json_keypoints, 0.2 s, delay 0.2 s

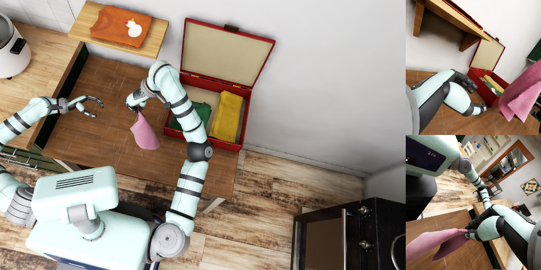R 477 6 1177, 4 3 -100, -48 88 1, 0, tips 12 32 105, 19 43 106, 4 39 104. L 508 207 1001, -18 -93 -32, -98 19 0, 35, tips 12 -16 105, 17 -63 105, 4 -63 105. Base. Camera 75 -221 2036, 40 -2 -92, 23 -96 12
{"right": {"points": [472.8, 2.9, 1297.0, 482.3, -2.6, 1177.1, 472.7, 15.0, 1177.2], "thumb": [12.4, 32.4, 105.4], "index": [18.6, 42.8, 105.7], "middle": [3.6, 38.9, 104.4]}, "left": {"points": [530.3, 318.5, 1038.5, 481.3, 212.1, 1000.5, 535.3, 201.4, 1000.8], "thumb": [12.4, -15.5, 104.6], "index": [17.5, -63.4, 105.2], "middle": [3.7, -62.9, 105.1]}, "base": [0.0, 0.0, 0.000]}

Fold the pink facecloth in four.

{"right": {"points": [473.0, 0.7, 1297.2, 483.2, -4.1, 1177.3, 473.1, 13.2, 1177.5], "thumb": [17.1, 67.0, 86.9], "index": [14.5, 18.7, 92.6], "middle": [4.4, 30.0, 99.0]}, "left": {"points": [530.4, 318.2, 1038.6, 481.4, 211.9, 1000.6, 535.4, 201.2, 1000.8], "thumb": [12.5, -15.3, 104.6], "index": [17.4, -63.5, 105.1], "middle": [3.7, -63.0, 105.0]}, "base": [-0.2, 0.1, 0.000]}
